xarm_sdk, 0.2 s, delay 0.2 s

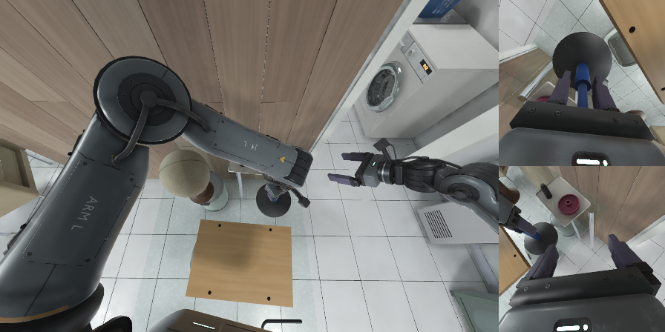R 529 -246 189, 34 62 -71, 88 -47 0, 94. L 419 -53 95, 0 0 -100, -68 73 0, 42. Base. Head 12 64. Camera 220 12 714, 43 9 -90, 20 -98 0
right.set_servo_cartesian([528.7, -246.3, 189.1, 179.7, -44.8, 62.0])
right.set_gripper_position(850)
left.set_servo_cartesian([418.6, -53.2, 95.1, 180.0, 0.1, -137.2])
left.set_gripper_position(376)
base.move(0.0, 0.0, 0.0)
head.move(11.6, 64.3)

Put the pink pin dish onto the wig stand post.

right.set_servo_cartesian([531.1, -234.2, 184.5, 180.3, -44.5, 60.6])
left.set_servo_cartesian([419.4, -52.1, 109.2, 180.1, -0.2, -137.5])
left.set_gripper_position(738)
